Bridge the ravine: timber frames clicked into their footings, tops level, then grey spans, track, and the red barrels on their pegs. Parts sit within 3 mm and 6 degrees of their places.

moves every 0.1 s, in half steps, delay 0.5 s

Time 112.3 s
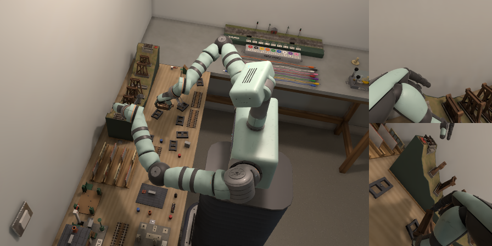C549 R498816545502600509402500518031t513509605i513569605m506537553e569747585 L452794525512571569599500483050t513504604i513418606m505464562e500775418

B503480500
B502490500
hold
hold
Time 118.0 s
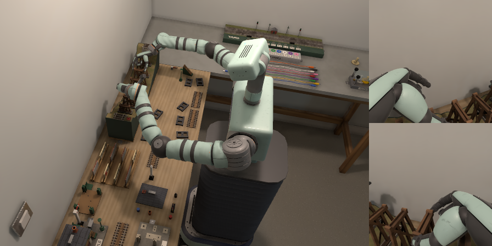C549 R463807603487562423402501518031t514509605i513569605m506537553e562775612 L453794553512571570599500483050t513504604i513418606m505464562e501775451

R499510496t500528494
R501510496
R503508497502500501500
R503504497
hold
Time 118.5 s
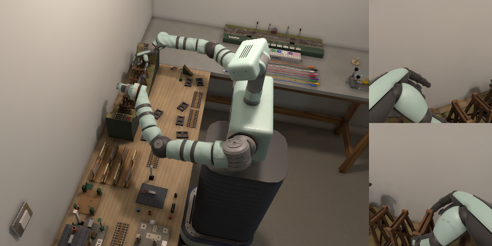C549 R463806602487562423402501518031t514509605i513569605m506537553e562775612 L453794553512571570599500483050t513504604i513418606m505464562e501775451

hold
hold
Rt500514498i501485498
R503494499t499500500i500499500
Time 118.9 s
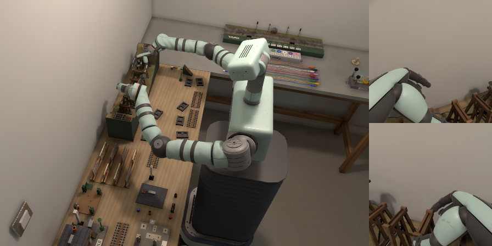C549 R463809602487562422401500517031t513509605i513569605m506537553e561777611 L453794553512571570599500483050t513504604i513418606m505464562e501775451

R503492499t500499500i500501500
R503492497t500499500i500502500
R501492496t500499500i500502500
R501488496t500498500i500502500
R503472497t500492500i500508500m500499503
R503458497t500490500i500510500m500500505
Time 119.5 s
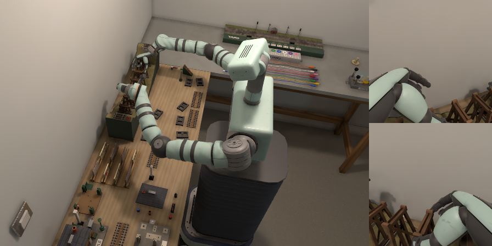C549 R463809602487562423401500517033t512508604i513570605m506537553e561777611 L453794553512571570599500483050t513504604i513418606m505464562e501775451

R503452497i500507500m500500505
R503452497t501497500m500500505
R503470497m500500505
R501488496
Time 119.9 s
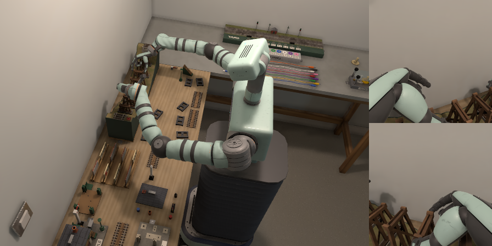C549 R463808602487562423401500517036t512506605i513573605m506537553e561776611 L453794553512571570599500483050t513504604i513418606m505464562e501775451

hold
hold
hold
R503496497t500499500i501501500m500500504
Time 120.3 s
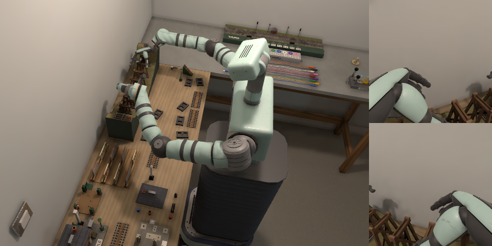C549 R463799602487562423401500517050t512496605i513582605m506537559e562772613 L453794553512571570599500483050t513504604i513418606m505464562e501775451

Rt500497500i502503500m499504519
Rt500495499i504506499m498523537
Rt500494499i504506499m498543537
Rm498544522
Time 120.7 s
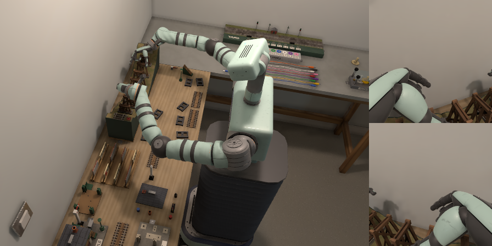C549 R463798602487562423401500517050t513497605i513582605m505537562e562771613 L453794553512571570599500483050t513504604i513418606m505464562e501775451

Rm501532506
Rm501516500
hold
Rm500503500
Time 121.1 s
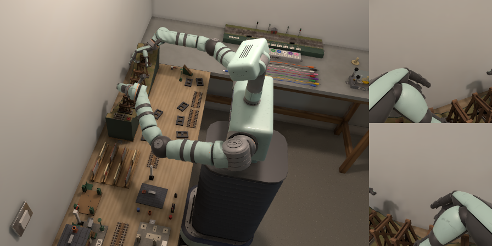C549 R463798602487562423401500517061t513493604i516587605m503547592e562771613 L453794553512571570599500483050t513504604i513418606m505464562e501775451

hold
R503496499t500508501i500493501m500496500 L503494492
R504496501504500499500t500514501i500488501m500490500 L506488477496502501500
R504494506509500499500t500515501i500486501m500488500 L511482455492502504500
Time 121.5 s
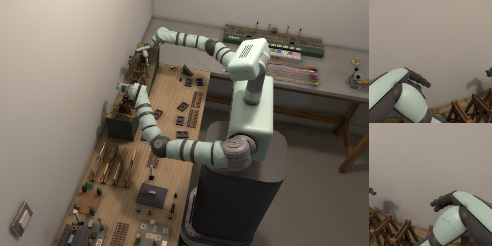C549 R463798602487562423401500517081t513490603i517589604m504588605e562771613 L453794553512571570599500483050t513504604i513418606m505464562e501775451

R505492510513500498500t500512500i500488500m500488500 L516480427488504504500
R506492515516500497500t500512500i500488500m500488500 L523482402482508504500
R507494517518500496500t500513500i500489500m500488500 L527484384477508505500
R506494519520500496500t500513500i500488500m500488500 L528486374477508507500
R507494522522500497500t500511500i500488500m500488500 L529490372474510508500e498476394
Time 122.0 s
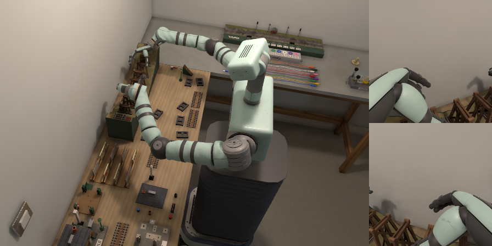C549 R463798603487564424401500517069t513500605i517580605m504583605e562771613 L453793550512573568598500483050t513504604i513418606m505464562e500775449

R507494522522502497500t500510500i500488500m500488500 L529492372472510507500
R507494522522502497500t500508500i500494500m500489500 L529492372473510506500
R506496521522500497500t500504500i500495500m500495500 L527492370475510504500
R506496521522500497500i500498500 L527494370475510506500
